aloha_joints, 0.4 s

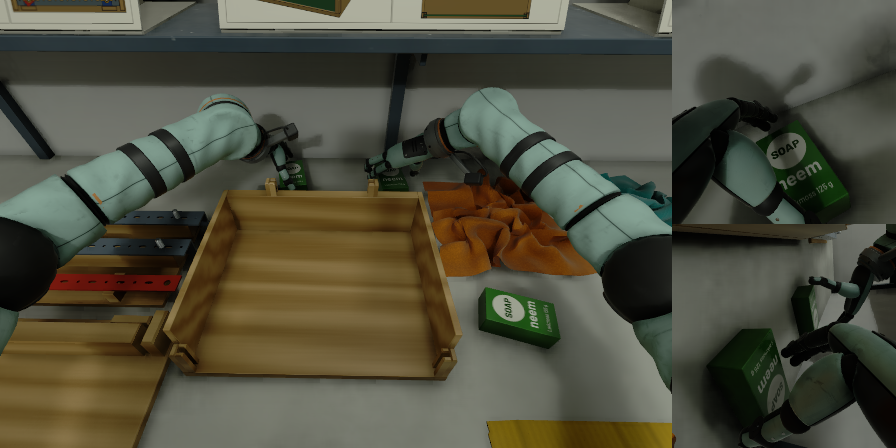R joints 90 38 -44 48 117 -70 -70, 772 -115 37, 54 8 -84, -9 100 4, 76, tips 13 -5 104, 18 84 106, 3 84 105. L joints 96 40 -63 59 81 -62 79, 780 90 33, 7 -41 -91, -98 -18 1, 81, tips 13 21 98, 18 -99 98, 4 -100 99. Torso joints 105. Base. Head 0 26. Camera 260 -1 402, 71 0 -71, 0 -100 0
[1.678, 0.699, -1.099, 1.030, 1.411, -1.074, 1.384, 1.00, 0.013, 0.021, 0.098, 0.018, -0.099, 0.098, 0.004, -0.100, 0.099, 1.578, 0.664, -0.770, 0.833, 2.040, -1.229, -1.214, 0.94, 0.013, -0.005, 0.104, 0.018, 0.084, 0.106, 0.003, 0.084, 0.105, 0.105, 0.000, 0.000, 0.000, -0.002, 0.447]

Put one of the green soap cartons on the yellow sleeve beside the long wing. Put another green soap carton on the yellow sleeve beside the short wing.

[1.668, 0.695, -1.101, 1.028, 1.401, -1.062, 1.383, 1.00, 0.013, 0.021, 0.097, 0.018, -0.099, 0.099, 0.004, -0.100, 0.100, 1.548, 0.650, -0.763, 0.826, 2.026, -1.204, -1.247, 0.93, 0.013, -0.005, 0.104, 0.018, 0.083, 0.105, 0.003, 0.084, 0.105, 0.105, 0.000, 0.000, 0.000, -0.003, 0.447]
